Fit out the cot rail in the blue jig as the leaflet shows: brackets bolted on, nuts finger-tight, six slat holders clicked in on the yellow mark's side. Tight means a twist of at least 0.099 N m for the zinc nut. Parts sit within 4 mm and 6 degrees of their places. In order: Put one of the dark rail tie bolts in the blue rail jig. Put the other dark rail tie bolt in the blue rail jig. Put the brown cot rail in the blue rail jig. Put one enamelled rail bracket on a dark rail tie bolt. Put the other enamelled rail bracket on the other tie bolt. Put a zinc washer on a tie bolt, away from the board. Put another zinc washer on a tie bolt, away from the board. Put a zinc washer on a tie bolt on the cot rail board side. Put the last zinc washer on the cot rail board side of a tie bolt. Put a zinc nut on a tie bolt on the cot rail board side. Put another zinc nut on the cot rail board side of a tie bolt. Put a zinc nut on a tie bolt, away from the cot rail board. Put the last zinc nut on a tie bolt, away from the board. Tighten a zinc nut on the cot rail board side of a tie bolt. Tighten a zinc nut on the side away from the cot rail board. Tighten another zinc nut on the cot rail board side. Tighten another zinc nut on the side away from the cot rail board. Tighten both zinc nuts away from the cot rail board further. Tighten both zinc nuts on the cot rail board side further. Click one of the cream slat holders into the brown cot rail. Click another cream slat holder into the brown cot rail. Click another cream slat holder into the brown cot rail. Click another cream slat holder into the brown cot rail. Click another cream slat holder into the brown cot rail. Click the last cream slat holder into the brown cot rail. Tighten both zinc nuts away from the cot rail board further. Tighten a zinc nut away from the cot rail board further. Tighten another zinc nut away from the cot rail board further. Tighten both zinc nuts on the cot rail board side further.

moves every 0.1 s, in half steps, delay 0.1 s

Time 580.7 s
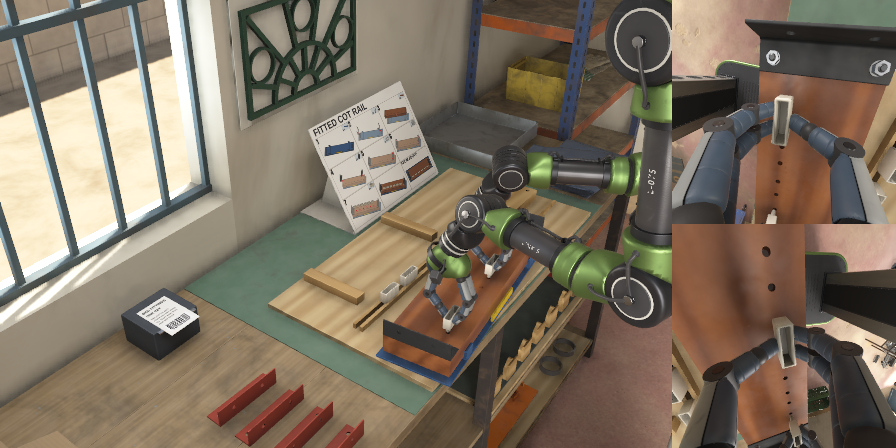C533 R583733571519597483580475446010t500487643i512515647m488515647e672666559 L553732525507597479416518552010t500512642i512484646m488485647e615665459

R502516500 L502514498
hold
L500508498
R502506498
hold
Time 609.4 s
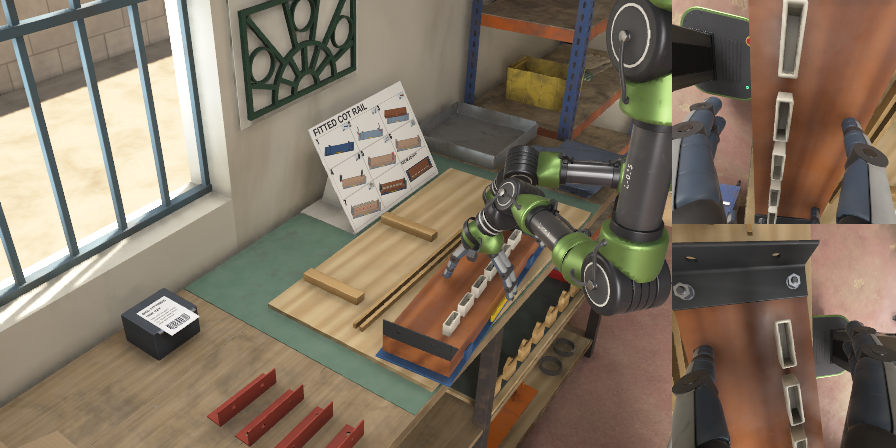C533 R602735601535592515579479442126t500414640i512574647m488574646e677666557 L573735556503600498416503553126t500575646i512426646m488426646e607666465

R487458492t500513506 L500452500
R485454492t500507503 L500452498
R489468493t500501500 L502464498
R494482495t500498499
hold
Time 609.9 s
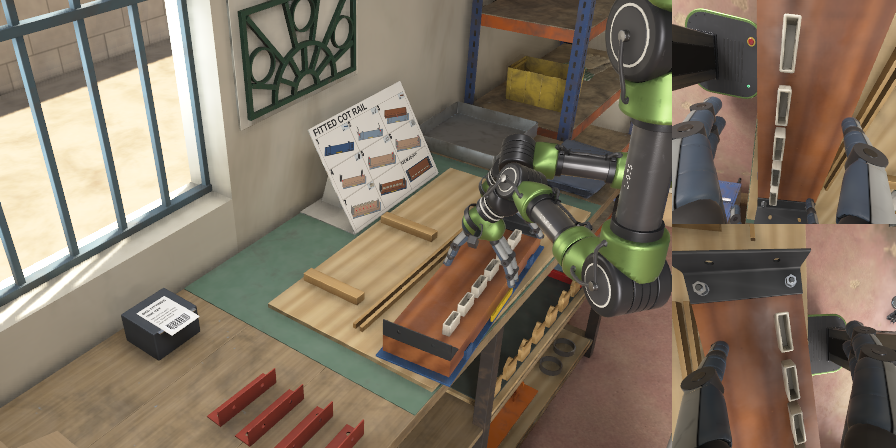C533 R599728599537592514579477443126t500427646i512574647m488574646e675666558 L573727556503600498416503553126t500575646i512426646m488426646e607666464

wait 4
R500500500
hold
hold
hold
R513470510500508504500 L492472481500496500500
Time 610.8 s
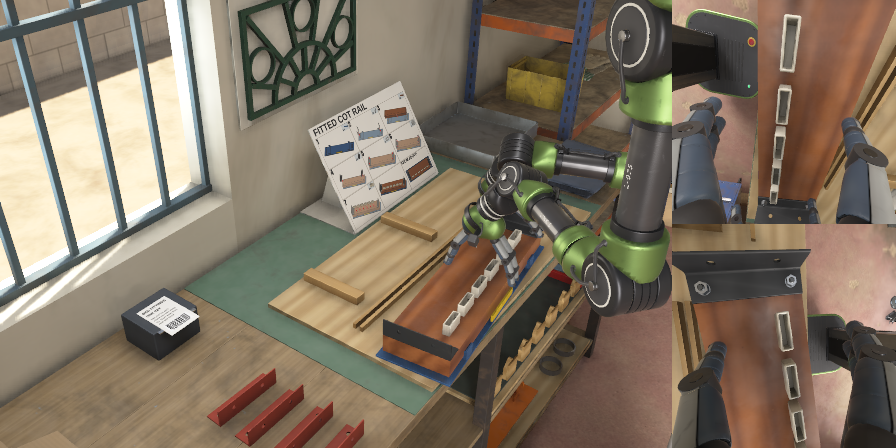C533 R599728600537592514578477443126t500425646i512574647m488574646e675666558 L573726556503600498416503553126t500575646i512426646m488426646e607666464

R524444521499518510500 L482448462500490500500
R533438530502536516500 L473444441500474502500
R539454533508550519500 L468460428500456502500
R540474537512566521500 L461482417500436504500
R542488541515576524500 L456492410500422504500
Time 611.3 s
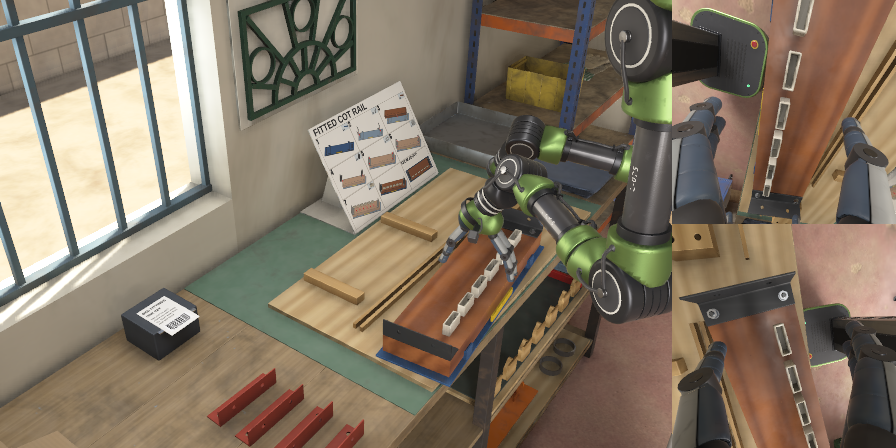C533 R603719604531595508569483430126t500425646i512574647m488574646e678666557 L569719548502600498409503542126t500575646i512426646m488426646e609665459

R543496543515582526500 L452498406500414504500
R543498543515586526500 L451498402500410504500
R545500543513588526500 L451500400498410502500
R545500543509588525500 L451500400498410502500
R545500543505588523500 L451500400498410502500
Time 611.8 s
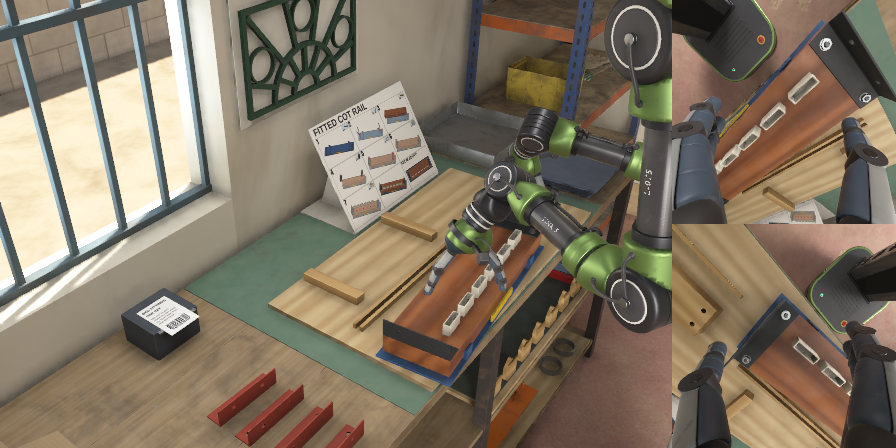C533 R611718613516599503518500402126t500425646i512574647m488574646e682666554 L559718528502600500401502483126t500575646i512426646m488426646e614664454

R546502541504584521500 L451500400498408504500
R544524541502574518500 L453500402498410504500
R542550539500560514500 L454504404500414504500
R535572532499538508500 L458528411500428502500
R527578525 L461554419500444502500
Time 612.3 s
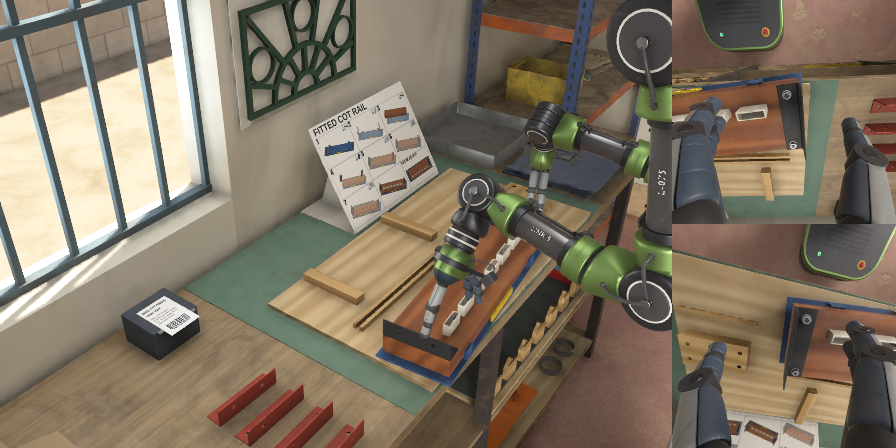C533 R620722622501600500461500408126t500425646i512574647m488574646e681666553 L549718507500600501432501426126t500575646i512426646m488426646e619664457

R517558514502506500500 L469574438498464500500
L479578457
L489556475
hold
hold
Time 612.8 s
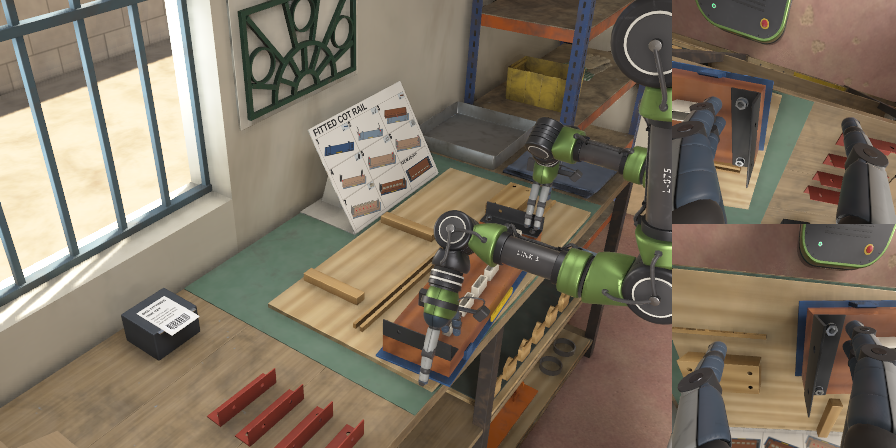C533 R623732626500600500453500412126t500425646i512574647m488574646e679666553 L543731495501600500454501411126t500575646i512426646m488426646e620664461

hold
L502500500
hold
Lt500510495i500498500m500508501
hold
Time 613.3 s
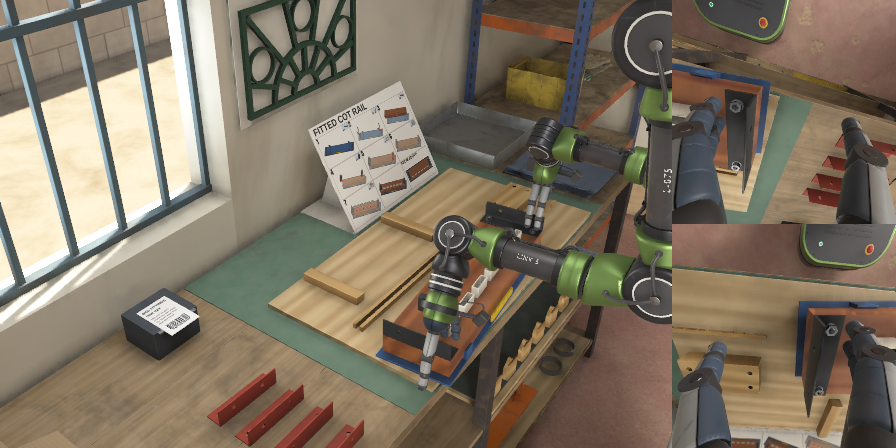C533 R623732626500600500453500412126t500425646i512574647m488574646e680666553 L543732495500600500454500411126t500575646i512426646m488426646e620664461

Lt500509495m500508500
Lm500508500
Lm500508500
Lm500509500
hold
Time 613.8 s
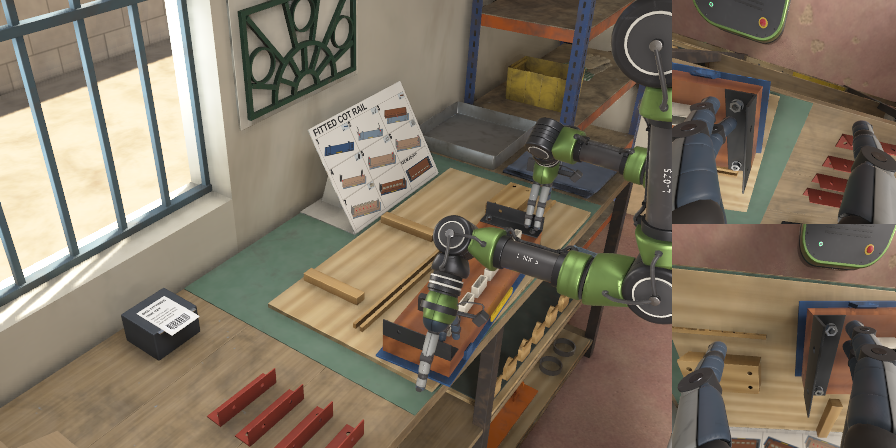C533 R623732626500600500453500411126t500425646i512574647m488574646e680666553 L543732495500600500454500411126t500585640i512424646m488440647e620664461

hold
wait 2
Rt500489494i500497499m500502499
Rt500489495i500497500
Ri500496500
Ri500493500
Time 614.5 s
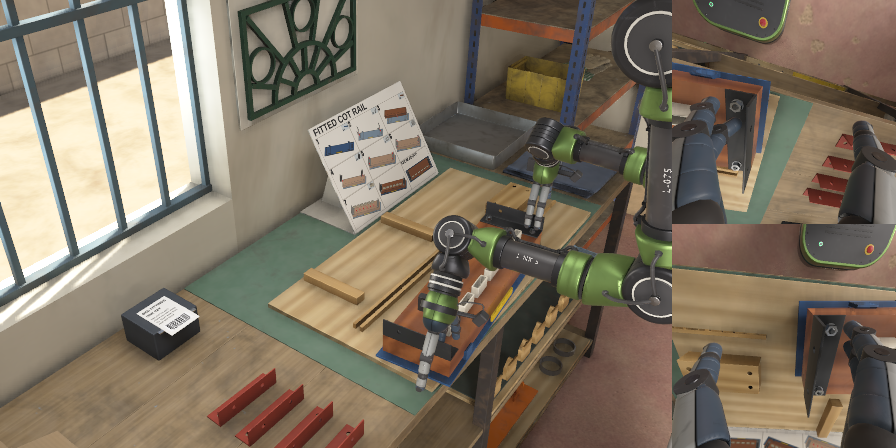C533 R623732626500600500453500411126t500418642i512571647m488575646e680666553 L543732495500600500454500411126t500586640i512424646m488445647e620664461

hold
Ri500493500
Ri500492500
Ri500491500
Ri500492500
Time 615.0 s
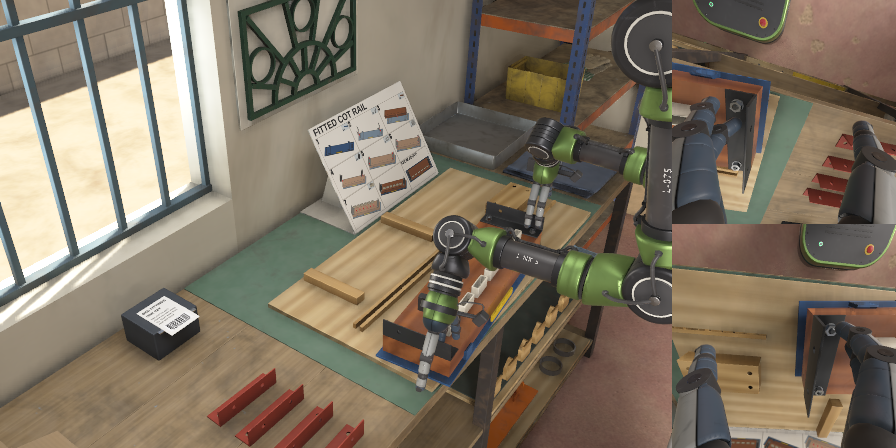C533 R623732626500600500453500411126t500414641i512562647m488576646e680666553 L543732495500600500454500411126t500586640i512424646m488445647e620664461

hold
hold
hold
R498502502500490500500 L503510494500492502500
R492506503500478500500 L505520491500486502500
R485510506500464500500 L505528491500486502500
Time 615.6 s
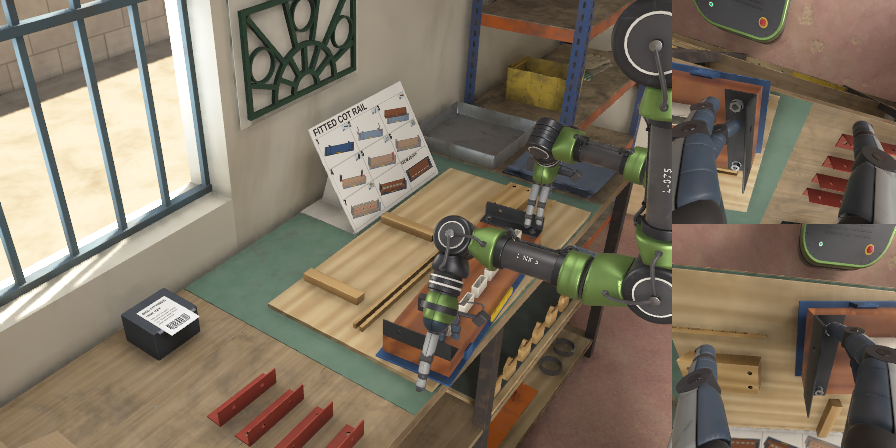C533 R623732626500600500454500411126t500414641i512554647m488576646e680666553 L543732495500600500455500411126t500586640i512424646m488445647e620664461

R481510510500456500500 L503528492500490500500
R481510510500456502500 L502520496
R483510508500462502500 L500510498
R489516505500474502500 Lm500502500
R494522501500484500500
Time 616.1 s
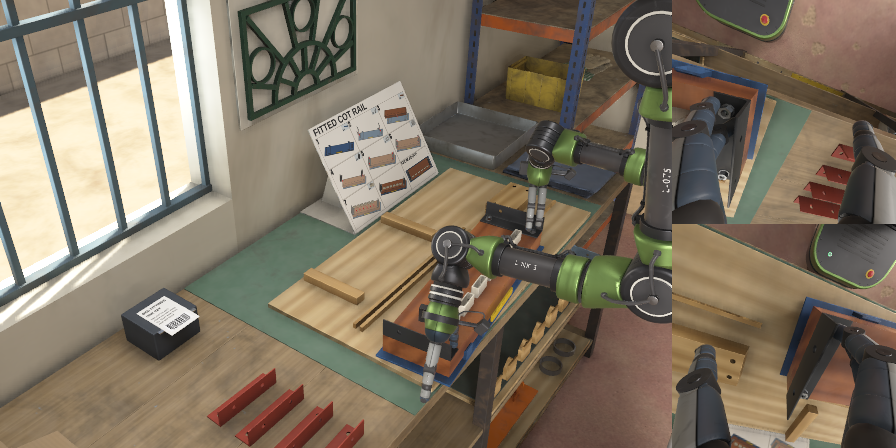C533 R619735628500600499481499402126t500414641i512554647m488576646e679666553 L543737493500600500461500408126t500586640i512424646m488445647e620665462

Ri500500499 Lm500503500
Ri500499499 Lm500504500
R500504500 Lm500505500
Ri500497500 Lm500506501
hold
